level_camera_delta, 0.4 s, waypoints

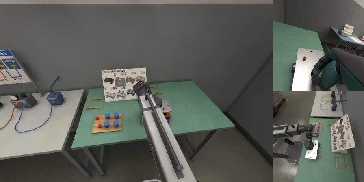R 153 614 573, 11 96 24, 92 -1 -39, 15, tips 16 29 122, 24 60 122, 7 58 123, -8 28 64, -17 31 57. Base. Camera 1612, 0 63 77, 100 0 0

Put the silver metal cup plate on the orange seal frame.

R498505497499501501486t504525491i498489496m499489495r500500499l501500501 B500500500
